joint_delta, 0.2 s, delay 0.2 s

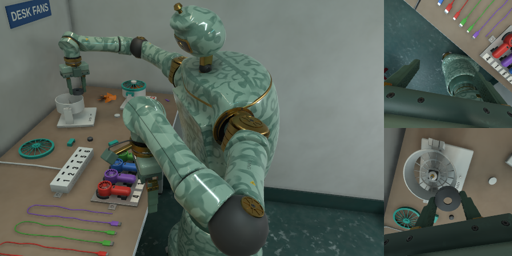R joints 115 75 -93 83 -127 118 -138, 511 -522 155, 0 1 -100, -96 -27 0, 47. L joints 115 62 -78 138 -115 125 -146, 368 235 205, 0 0 -100, 0 -100 0, 110. Torso joints 190. Base. Camera 479 758 707, -33 -79 -51, -94 35 7

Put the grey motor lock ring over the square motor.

R467428497349521444410491 L500500500500501500500500 B500500500
